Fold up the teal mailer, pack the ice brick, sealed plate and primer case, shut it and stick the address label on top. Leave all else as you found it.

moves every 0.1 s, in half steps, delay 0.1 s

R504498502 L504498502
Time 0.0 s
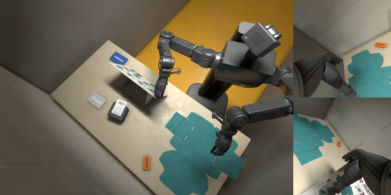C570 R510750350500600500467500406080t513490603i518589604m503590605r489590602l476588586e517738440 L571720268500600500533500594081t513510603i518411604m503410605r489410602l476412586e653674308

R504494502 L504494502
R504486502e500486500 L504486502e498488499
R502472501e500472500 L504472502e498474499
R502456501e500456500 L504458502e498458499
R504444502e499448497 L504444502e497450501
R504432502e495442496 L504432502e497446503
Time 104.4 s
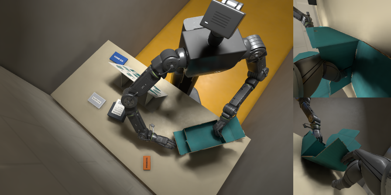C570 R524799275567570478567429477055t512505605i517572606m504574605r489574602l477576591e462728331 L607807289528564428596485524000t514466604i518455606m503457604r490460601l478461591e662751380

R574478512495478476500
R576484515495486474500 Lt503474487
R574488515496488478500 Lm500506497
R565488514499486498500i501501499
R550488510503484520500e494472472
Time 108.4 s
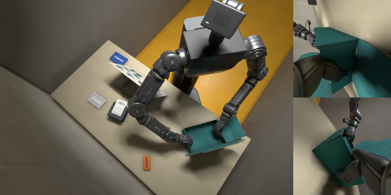C570 R551807277531589467594476523009t512531602i518552604m503554605r489555602l477556591e471724316 L608807289528562427596485524000t513466604i518455606m504457605r489459602l478461592e661751381

R494514499t502511496i499490497
R494520499t502510497i500491497m500496499
R494524499t503508497i500492497l500495499
R494524499t503507498i500493498
R494522499t503510496r500499500l500498500
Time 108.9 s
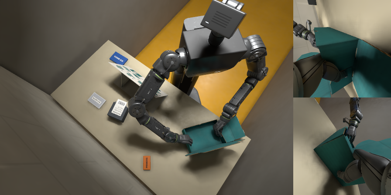C570 R551808277531589467594476523006t512532602i518550604m503552604r490554602l477556592e471725316 L608807289528562427596485524000t513466604i518455606m504457605r489459602l478461592e661751381

R494524499m500498499
R494526499
Rt503510497
R494526499
R494526499t503509497 Li498516493m500507496
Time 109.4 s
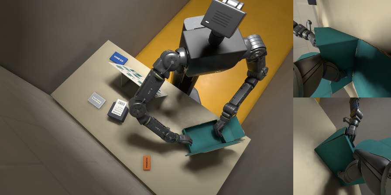C570 R551808277530590468594476522005t511532602i518549604m503551604r490553602l476556592e472725316 L608807290528562427596485524000t513466604i518456606m504457605r489459602l478461592e661751381

R494526499
hold
hold
hold
R494526499t503506498i500497499m500499500
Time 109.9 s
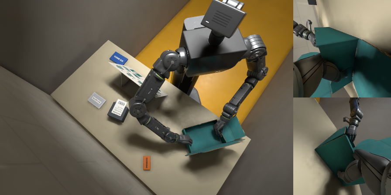C570 R551809277530590468595476522005t510532602i518549604m503551604r490553602l476556592e472725316 L608807290528562427596486524000t514467604i520456606m503458604r489460602l478461592e661751381

R494528499t503504499i500498499m501500500
Rt503502500i500499500
Rt503501500m500501500
Ri499500500l501498500
R493526498i500499500m499499501
Rt502502500
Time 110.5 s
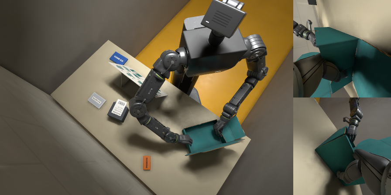C570 R551809277530590469595476522008t512530603i517549605m503552604r490553602l476556592e472725316 L608807290528562427596486524000t514467604i520456606m503458604r489460602l478461592e661751381

Rm500499500
Li496517492m501506497
hold
Rr499500500 L498500497500500500500
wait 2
Rm500499500
hold
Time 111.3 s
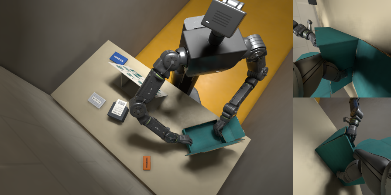C570 R551809277530590469595476522007t512530603i518549605m503551605r489554602l476556592e472725316 L608806290528563427596486525000t514466604i517456606m503457605r489459602l478461592e661751380

R493520498494500499500t502510497i499495498m500497499r501499500 Lt501484493i499510496m500504498
R493506500489498506500t504523490i499487495m500493497r501497499l501497499 Lt500497499i500502499m500501499r500501500
R496496501484496512500t506534479i499480490m501490495r501495498 Lt500501500i500499500m500499500r500499500l500499500
R500496503484496522500t506534478i499480490m501489495 Lt500501500i500498500m500498500r500498500l500498500
R504500505484498529500t506534478i499478489m501488495 Lt500501500i500498500m500498500r500497500l500497500
R505506506485500534500l500498500 Lt500502500i500497500m500497500r500497500l500497500
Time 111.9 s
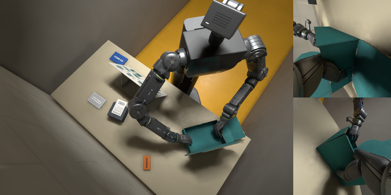C570 R550809277524590465596484525003t513534602i517549605m504551605r490553601l477555591e472721313 L608807289528563427596485525001t513469605i517454606m503456605r489458602l478460592e661751380

R502512503486500531500i498476488m500487494r500496499 L502492509499500506500t500507499i500492499m500492500r500492500l499490500
R500520500491502522500t505535477r500498500l500499500 L504472522503498518500t500513499i500489499m500488500r500489500l499482501
R497522500 L504452535508494531500t499513499l499485500
R496522501m500489495r500498500l500498500 L505438541514492539500t499506500r500491501
Rr500497499 L510434540517492542500i501497500m500496500r500493500l500496499
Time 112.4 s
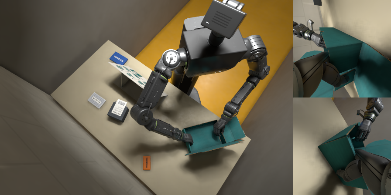C570 R550809277508591458597503525003t513533603i518549605m504549604r490550601l477553591e480711302 L608803292524566428596493526023t513480604i517444605m503445605r489447602l477444592e665749383

L519434536515490544500t500501501i501496501m500495501r500493500l500495500
L529436533515490544500t500503500i500495500m500494500r500494500l500494500
L538438531515490544500t500505500i500494500m500494500r500493500l500493500
Rr500497499l500499500 L544438529516490545500t500503500i500497500m500497500r500497500l500497500
L549440529516490545500t500507500i500493500m500493500r500493500l500494500
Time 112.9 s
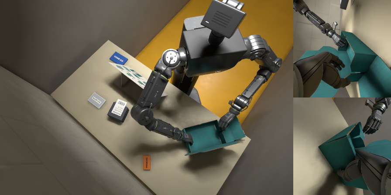C570 R550809277508591458597503525003t513533603i518549605m503549604r490550601l477551591e480711302 L612789301506578438592519533034t512484604i518437605m503437605r489437602l477436592e677738388

L550444527516490545500t500503500i500497500m500497500r500497500l500497500
L554454525515492544500t500508500i500492500m500492500r500492500l500492500
L556466521515488541500t500502500i500498500m500498500r500497500l500497500
L556478515513478535500t500506500i500495500m500495500r500494500l501497500
L556488511512466526500r500497500
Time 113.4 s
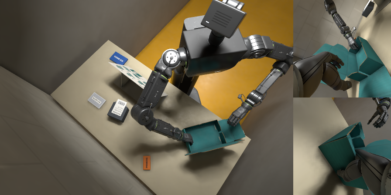C570 R550809277508591458597503525003t513533603i518549605m503549604r489550601l477550591e480711302 L621779307485583446581541541048t512491604i518430605m503430605r489430602l476428592e690718390

L556500508512460519500
L558508507512456516500
L562516503512456513500
L564520502512456513500
L564524502512456513500
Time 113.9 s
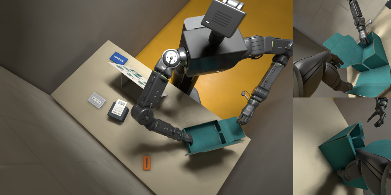C570 R550809277508591458597503525003t513533603i518548605m503549604r489550601l477550591e480711302 L634778309483585450557550565056t512495604i518427605m503427605r489426602l477427592e687718403

L560528503512456513500
L557536503512456513500
L551552502511462512500
L545582504
L531604502502488503500
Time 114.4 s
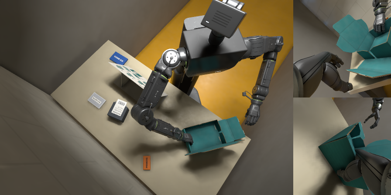C570 R550809277508591458597503525003t512533603i518548605m503549604r489550601l477550591e480711302 L648784310489588453529548583056t512495604i518427605m503427605r489426602l477427592e676727415

L507610492
L485592486
L479556488
L485524494502500499500
hold
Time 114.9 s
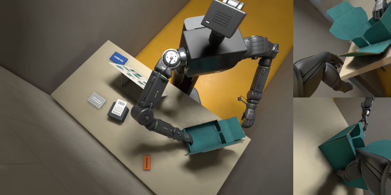C570 R550809277508591458597503525003t512533603i518548605m503549604r489550601l477550591e480711302 L649804309490588453524548585056t512495604i518427605m503427605r489426602l477427592e674735408

hold
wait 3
L496500498
L494500499
hold
hold
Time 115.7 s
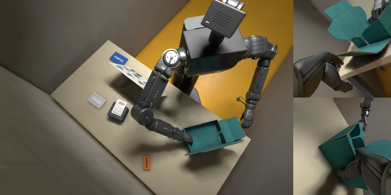C570 R550809277508591458597503525003t512533603i518548605m503549604r489550601l477550591e480711302 L649805309490588454524547585056t512495604i518427605m503427605r489426602l477427592e673736408

hold
L483496490494512505500
L471494484486524508500
L466492481481534512500
L466492481480538513500
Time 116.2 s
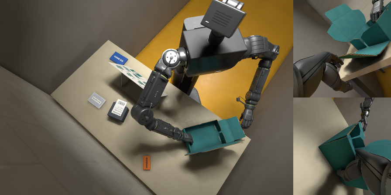C570 R550809277508591458597503525003t512533603i518549605m503549604r489550601l477550591e480711302 L647804308488587452526549583056t512495604i518427605m503427605r489426602l477427592e676734404

L467490482478540514500
L464486482479540516500
L464484482479540516500
L464482482479538516500i500499500
L457480479482538516500
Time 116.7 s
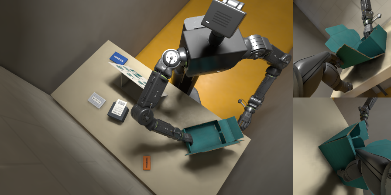C570 R550809277508591458597503525003t512533603i518548605m503549604r489550601l477550591e480711302 L639802304466576445541564565056t512495604i518427605m503427605r489426602l477427592e683730388

L449478478485538514500
L442476476485536514500
L436478475486530515500i501499500
L433482477486522518500
L433486477486514518500
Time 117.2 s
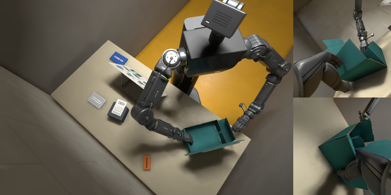C570 R550809277508591458597503525003t512533603i518548605m503549604r489550601l477550591e480711302 L628796300442563449547578541056t512495604i517427605m503427605r489426602l477427592e681734377

L437490479491512512500
L443490480497512502500
L450490483508514487500
L456490485516516475500
L462490486521516467500
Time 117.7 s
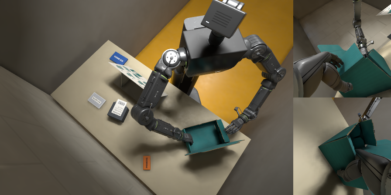C570 R550809277508591458597503525003t512533603i518548605m503549604r489550601l477550591e480711302 L615794296433557453546582533056t512495604i518426605m503427605r489426602l477427592e676738371

L466490488523514463500
L463492487524512462500
L462494489523508460500
L462498489523506460500i500501500
L464502489523506460500t500498500i500502500m501501500r500501500l499499500
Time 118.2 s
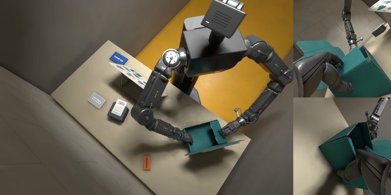C570 R550809277508591458597503525003t512533603i518548605m503549604r489550601l477550591e480711302 L607793294446579470569562539057t512495604i518426605m503427605r489426602l477427592e681729362

L476510491522508459500t500494500i500503500
L487516492520510460500t501489500i500505500m500503500r500506500l500504500
L496520495516512468500t501491500i500503500m500502500
L500522497510516477500
L502522499501516484500
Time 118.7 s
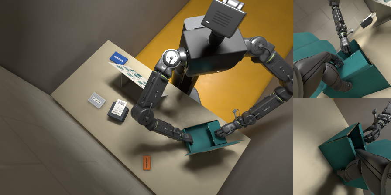C570 R550809277508591458597503525003t512533603i518548605m503549604r489550601l477550591e480711302 L604795293469594485584534541052t512493604i518430605m503427605r489431602l477430592e681716344

L503522500493516488500t501492500i500503500m500504500r500503500l500503500
L504520502486512488500t500493500i500504500m500504500r500501500
L504520502479512488500i500505500m500505500r500502500l500503500
L506520501473510490500t500495500i500506500m500505500r500502500l500503500
L507522500470508490500t500495499i500506500r500501500
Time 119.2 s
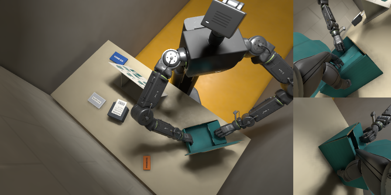C570 R550809277508591458597503525003t512533603i518548605m503549604r489550601l477550591e480711302 L605799293478596482591527531043t513487605i518431605m503431605r489433602l477433592e679714340

L508522497468502491500t500495499i500506499m500503500r500501500l500503500
L508524497468496491500t500495499i500505499m500503500r500501500l500503500
L506522495470494493500t500496500i500505500m500503500l500503500
L510522493475492494500t500495500i500504500m500503500l500503500
L511520492482494496500t500494500i500505500m500503500r500501500
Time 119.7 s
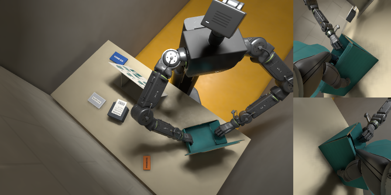C570 R550809277508591458597503525003t512533603i518548605m503549604r489550601l477550591e480711302 L606803292482592464593527524034t513483604i518436605m503436605r489435602l477437592e680723350

L511520494t500493499i499507499m500504500l500503500
L509518496t501491498i499507499m500504499r500502500l500503500
L509518498t501491498i499508499m500505499l500503500
Lt501492498i500509499m500506499r500502500
Lt501493498i500510498m500506499r500502500l500501500
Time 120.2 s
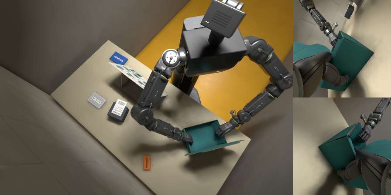C570 R550809277508591458597503525003t512533603i518549605m502549604r489550601l477550591e480711302 L608806291485588454593528523023t513474603i517438605m503439605r489437602l477441592e679729356

Lt501492498i500510498m500507499r500502500l500502500
Lt502491498i500510498m500507499r500502500
Lt502491497i500510498r500503500
Lt502489497i500510498m501507499l500503500
Lt502488496i500511498m501507498r500503499
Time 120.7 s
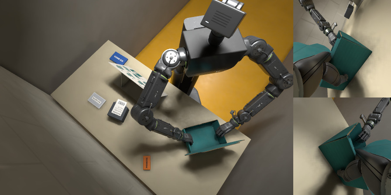C570 R550809277508591458597503525003t512533603i518548605m502549604r489550601l477550591e480711302 L609807291485588454593528523017t512471603i518442605m503442605r489440602l477441592e679730357

Lt502487496m501507498r500503499
Lt503485495i499512497m500508498l500504499
Lt503484494
Lt503483493i499512496m500508497
L500506497t503485494i500511497m500507498
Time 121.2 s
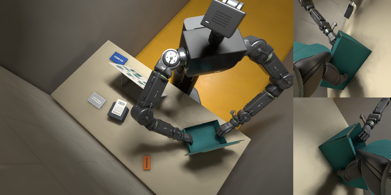C570 R550809277508591458597503525003t512533603i518548605m502549604r489550601l477550591e480711302 L609807291486588454593527523013t512470602i517445605m503444605r489442602l477443592e679730356

L503512498t503487495i500510497l501503500
L503518498t503488496i500509497m500506498
L503522498t503489497i500508498
L502524499t503491497i500507498
L502526499t503490496m500504499l500501500
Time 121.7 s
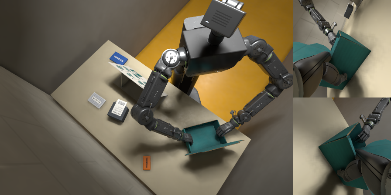C570 R550809277508591458597503525003t512533603i518549605m502549604r489550601l477550591e480711302 L609808291486588454593528523010t512469602i518447604m503446604r489443601l477443592e679730357

hold
L500526497t503490497l500501500
L502526496
Lt504491498
hold
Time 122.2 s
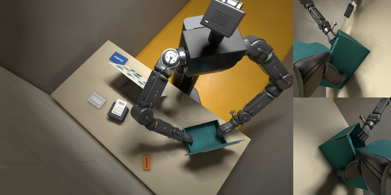C570 R550809277508590458597503525003t512533603i518549605m502549604r489550601l477550591e480711302 L609808292486589456593527525006t510468602i518451603m503449604r489443601l477443592e678730356

hold
L500524497
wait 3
Lt503494498i499500500m500499500
L502524496t503497499i500499500
Lt503498500i500498501m500499501r500500501
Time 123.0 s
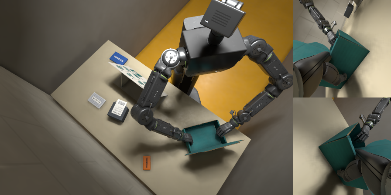C570 R550809277508591458597503525003t512533603i518549605m502549604r489550601l477550591e480711302 L609809292486589456593527525007t510468602i518451603m503448604r489443601l477443592e678730356

L502526496t503499500m500499501
Lt502500501i500498501
Lt502500500m500499500r500501500
hold
hold
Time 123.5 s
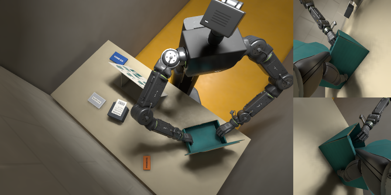C570 R550809277508590458597503525003t512533603i518549605m502549604r489550601l477550591e480711302 L609809292486589456593527525011t512471603i518447605m503447605r489444602l477443592e678730356

R496504498 L502506496t501500500r500501500
R493492498 L502492496
R493490498 L502488496i500499500
Lt500498500i500501500m500501500
Lr500501500l500501500
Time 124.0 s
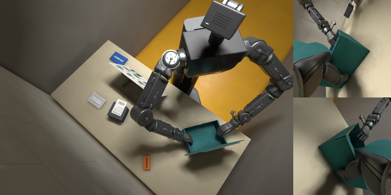C570 R550809277508591459597503525003t513534603i518549605m503550605r489550601l477550591e480710301 L609808291486589456593526525012t513471603i518447605m503446605r489445602l477443592e679729356

hold
hold
R498502501 Lt500499500i500501500m500502500
R498502501500500500500
R498502501
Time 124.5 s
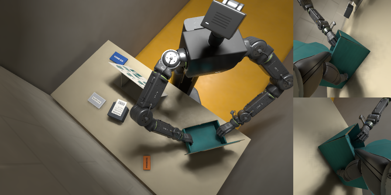C570 R550808277508591458597503525003t513534603i518549605m503550604r489550601l477550591e479709301 L609807291486588455593527524010t513470603i518448605m503447605r489445602l477442592e679729356

R500498503 L500498503500500500500t500498500i500502500
hold
Lm500502500
Lt500497499m500503499
Li500502499
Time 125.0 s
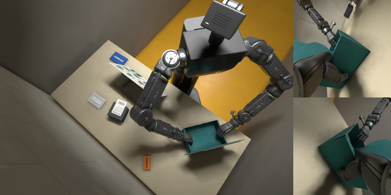C570 R550807277508591458597503525003t513534603i518549605m503549604r489550601l477550591e479709301 L609807291486588455593527524009t513470604i518449605m503448605r489445602l477443592e679729356

R500502503 Lt500498500i500501500
R502506503501502502500 L501502504502498503500m500502500
R504508505503502500500 L499504506
L499504506504498502500t500497499i500501500
Li500502500
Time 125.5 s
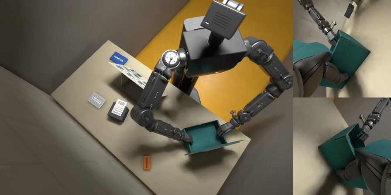C570 R550808277507591459597503525003t513533603i518549605m503549604r489550601l477550591e480709301 L609808291486589456593527525008t512470604i518449605m503449605r489445602l477443592e679729357

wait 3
Lt502495499r500501500
Lm501502499
R498500501t504535477r501496499l500499500
hold
Lt503495498r500501500
R498500501
hold
hold
R498500517500510500500 L505500496498510501500
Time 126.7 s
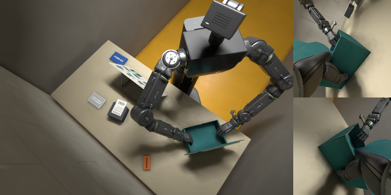C570 R550809277507591460597503525003t513533603i518549605m503549604r490550602l477550592e480710301 L609808292486589457593527525007t512470604i518450605m504449605r489446602l477443592e679729356

R497500532498520501500 L508500491498520501500
R499500546498528501500 L510500487498528501500
R501500549498530501500 L511500484500530500500
R503500550500530500500 L511500484501530502500
R504500549500530500500e487528520 L508500484501530502500
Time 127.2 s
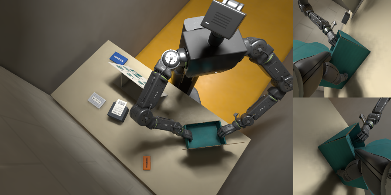C570 R550809284501591458600504509003t513533603i518549605m503549604r490550602l477550592e479710302 L611808290479589459596527510007t513470604i518450605m504449605r489446602l477443592e679727352

R505500551499530498500e483536528 L506500485501530502500
R505500551497530500500e484544532 L505500484500530500500
R507498550497530500500m501488494r500495498l501498500e489542528 L504500485500530500500
R509500548498532501500 L502500483500530500500
R511500549500530500500 L501500484501530502500
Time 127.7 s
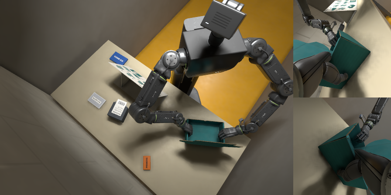C570 R551809295492591459599503487003t513533603i518549605m502549604r490550602l478550592e476717307 L611808286471589464596527489007t513470604i518450605m504449605r489446602l477443592e676726345

R512502546500528500500 L499500486501530502500
R508504534499520498500 L500504490
R504508519 L499510496500512500500
R500508507
hold
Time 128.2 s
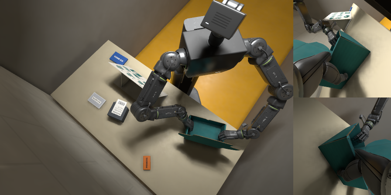C570 R553809302486590460596503472003t512533603i518549605m501549604r489549601l478549592e477724311 L611808284466589470593527474007t513469603i518450605m504449605r489446602l477443592e671727339

hold
E502500
E518503
E547507
E581512
E611517
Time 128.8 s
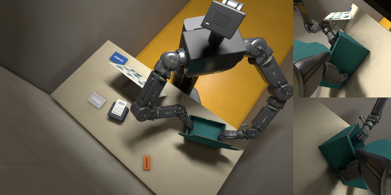C570 R553809302486590460596502472003t512533603i518549605m501549604r489549601l478549592e477724311 L611808284466589470593527474007t513470603i518450605m504449605r489447602l477443592e671727339

E626519
E624519
E605516
E571511
Ri498477488m503488494l500498499 Lt503495499i500502499m499501500r500501500l501501500
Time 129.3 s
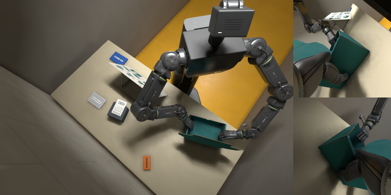C570 R553809302486590460596502472003t512533603i518549605m501549604r489549601l478549592e477724311 L611808284466589470593527474007t513470603i518450605m504449605r489447602l477443592e671727339

hold
hold
hold
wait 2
R500500500 L500500500500500500500
hold
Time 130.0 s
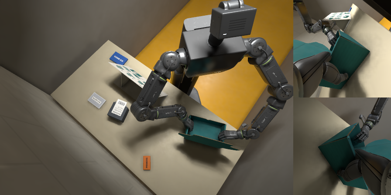C570 R553809302486590460596502472003t512533603i518549605m505549604r489550601l477549591e477724311 L611808284466589470593527474007t513470604i518451605m503449605r489447602l478443592e671727339

hold
hold
hold
R500500502 L500500502500500500500
hold
hold
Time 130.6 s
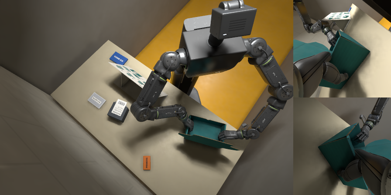C570 R553809302486591460596503472003t513533603i518549605m505549604r489549601l477549591e477724311 L611808284467589470593526473007t514470604i518451605m503449605r489447603l478443592e671726339

hold
L500498502500500500500t501495498r500502499l499500500
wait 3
Rt503526486i499483493m499491496r501497499l501499500 Lt501496499r500501500
Rt500508497i500495498m500497499r500499500l501500500 Lt500499500i500501500m500501500r500501500
Rt500499500i500501500m500501500r500501500l500501500 Lt500501500i500499500m500499500r500499500l500499500
Rt500499500i499501500m501501500r500501500l499501500 Lt500501500i500498500m500498500r500498500l500498500
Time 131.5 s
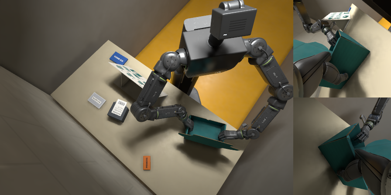C570 R553809302486591460596503472004t513533603i518549605m504549605r490550602l478549592e477724311 L611808284467590470593525473008t513470604i518451605m503449606r489447602l477443592e671726339

Rt500499500i500502500m500502500r500502500l499502500 Lt500502500i500497500m500497500r500497500l500497500
Rt500498500i500502500m500502500r500503500l500503500 Lt500503500i500497500m500497500r500497500l500497500
Rt500494500i500505500m500505500r500505500l500507500 Li500497500
Rt500493500i500505499m499505500 Lt500501500l500501500
Rt500494501i500503500 Lm500499500l500502500
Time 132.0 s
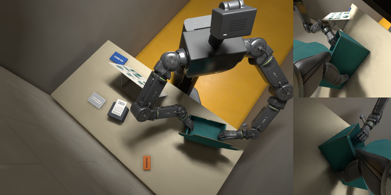C570 R553809302486591460596503472011t513529603i518553605m505553605r490553602l478553592e477724311 L611808284467590470593526474015t513473604i518447605m503445606r489444602l477440592e671726339

Rt500497501m499501500 Lr500501500
R500494502502500498500 L500494502502500500500
R498474502512500490500i500499500m499499500 L500476502511502496500
R498450502523500481500 L502454502520504489500
R498432502530498472500 L502434502527508480500t500501500
